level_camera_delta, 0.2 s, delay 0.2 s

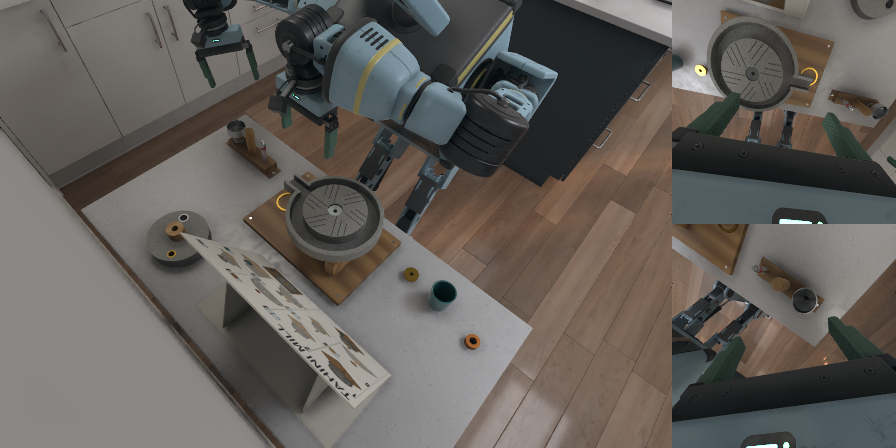R -241 638 903, 21 96 -16, -98 21 -3, 110. L -33 542 588, 0 100 0, -73 0 69, 110. Base. Camera 864, 4 82 57, 100 -4 0

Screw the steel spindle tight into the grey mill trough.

R531528451497450509500 L500500500 B500500500
